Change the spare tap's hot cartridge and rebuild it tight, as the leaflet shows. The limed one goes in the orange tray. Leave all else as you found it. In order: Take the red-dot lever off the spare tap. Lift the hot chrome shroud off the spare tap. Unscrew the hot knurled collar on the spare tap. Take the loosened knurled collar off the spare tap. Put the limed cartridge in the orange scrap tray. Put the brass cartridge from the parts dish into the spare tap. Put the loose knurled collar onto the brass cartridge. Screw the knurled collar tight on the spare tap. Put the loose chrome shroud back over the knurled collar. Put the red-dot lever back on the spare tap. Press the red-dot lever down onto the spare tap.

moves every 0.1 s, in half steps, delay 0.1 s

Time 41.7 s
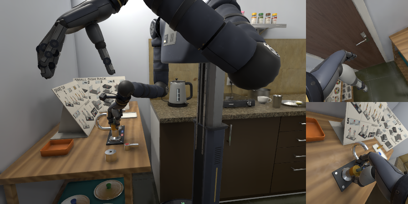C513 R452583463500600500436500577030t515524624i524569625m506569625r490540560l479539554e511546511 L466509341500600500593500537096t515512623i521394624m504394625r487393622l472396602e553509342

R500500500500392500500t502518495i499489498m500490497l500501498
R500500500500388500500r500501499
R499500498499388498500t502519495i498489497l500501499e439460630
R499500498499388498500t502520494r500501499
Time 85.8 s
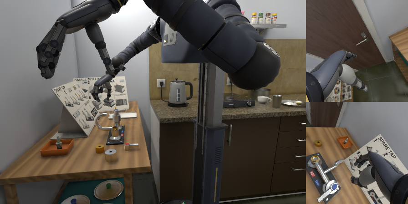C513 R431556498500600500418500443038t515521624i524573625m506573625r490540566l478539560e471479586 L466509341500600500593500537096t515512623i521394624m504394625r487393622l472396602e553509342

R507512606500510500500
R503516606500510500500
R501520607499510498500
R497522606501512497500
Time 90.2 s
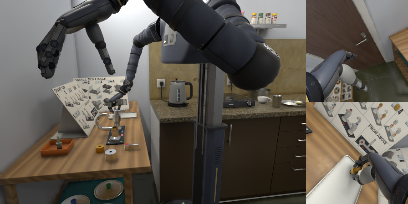C513 R431593564500600500406500466017t515531624i524564625m506563625r490540562l479540556e476471590 L466509341500600500593500537096t515512623i521394624m504394625r487393622l472396602e552509342

hold
R500498500r500501497l500501498
R500488500500498500500
R500472500500496500500
R500446500501492502500r500501498l500501498e545468522
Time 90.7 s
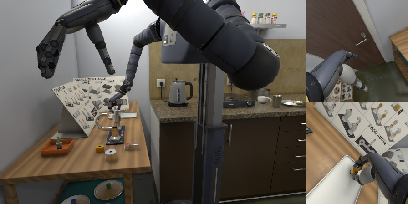C513 R431592564500600500406500466017t515531624i524564625m506562625r490541558l479540553e476470590 L466509341500600500593500537096t515512623i521394624m504394625r487393622l472396602e552509342

R501422497500486500500e559454524 Le501498502
R501408488500482500500e566448521
R503408477500480500500r499502499
R500428461498482501500
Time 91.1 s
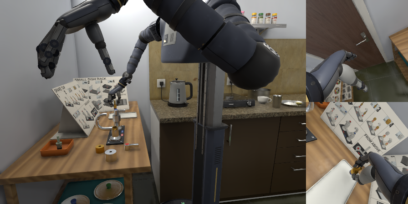C513 R431578564500600500409500458017t515531624i524564625m506562625r490542556l478541551e488462595 L466509341500600500593500537096t515512623i521394624m504394625r487393622l472396602e553509342

R501458452499486498500
R499474448499488498500
R499478444500488500500e474478490
R499478433501486502500e471486489
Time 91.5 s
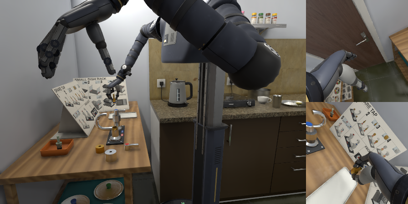C513 R431567555501600500415500448017t515531624i524564625m506562625r490543556l478541551e488453594 L466509341500600500593500537096t515512623i521394624m504394625r487393622l472396602e553509342

R502480420500486500500e466492487
R503482409500484500500e460500485
R502480401500482500500e463510486
R502480394498482501500e467520489
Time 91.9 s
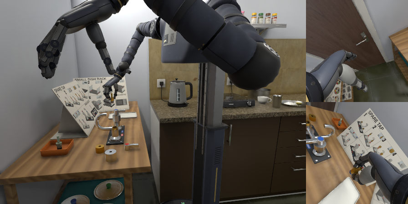C513 R432562538500600500421500439017t515531624i524564625m506562625r490543556l478541551e480451591 L466509341500600500593500537096t515512623i521394624m504394625r487393622l472396602e553509342

R503480394498482501500e478542494
R508480394500480500500e498576505
R513482396500480500500e528622514
R521486399498480501500e541654504
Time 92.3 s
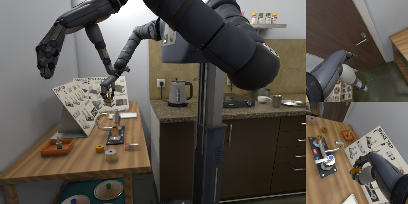C513 R433559516500600500430500429017t515531624i524564625m506562625r490543556l478541551e476460590 L466509341500600500593500537096t515512623i521394624m504394625r487393622l472396602e552509342

R527488398498480501500
R534492398500480500500
R535494397500480500500
R536496399500480500500
